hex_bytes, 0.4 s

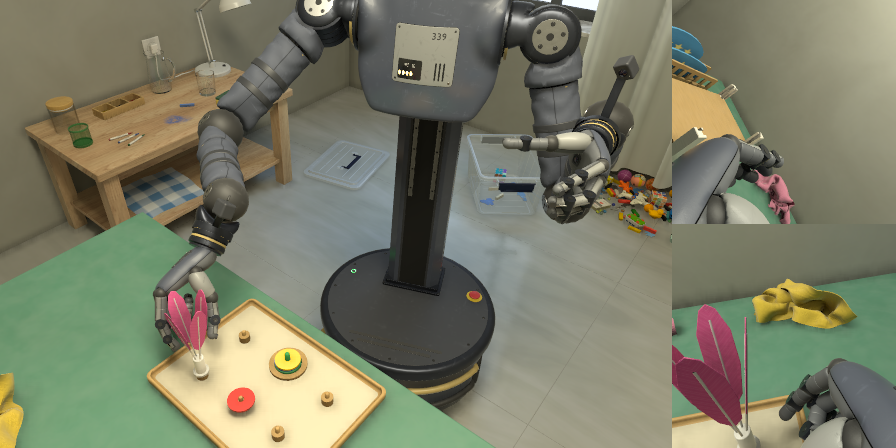R -223 631 547, 26 74 -62, -92 0 -39, 26, tips 15 19 124, 15 75 125, 7 44 74, -10 40 66, -21 39 59. L 253 360 592, -96 -4 -27, -27 -6 96, 96, tips 15 12 123, 21 -106 124, 4 -106 125, -13 -107 122, -28 -104 102. Camera 1446, 0 61 80, 100 1 0

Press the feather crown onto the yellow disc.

84880A9108087E4809CEC7FF83A8008007CD800800800800800800800800800800800800800800800800000800800800800800800800800800800800800800800800
